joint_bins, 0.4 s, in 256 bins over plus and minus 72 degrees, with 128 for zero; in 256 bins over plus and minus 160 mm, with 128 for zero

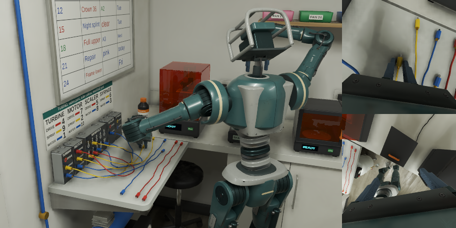R joints -12 133 44 109 139 -96 44, 334 -250 427, 0 0 -100, 0 -100 0, 110. L joints 34 65 -52 96 73 -48 -10, 500 334 15, 42 -28 -86, -56 -83 0, 21. Torso joints 499. Base. Camera -1064 913 773, 85 -41 -33, -42 -91 2

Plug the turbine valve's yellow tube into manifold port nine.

128 128 128 128 128 128 128 255 128 128 128 129 126 127 131 0 128 128 128 128
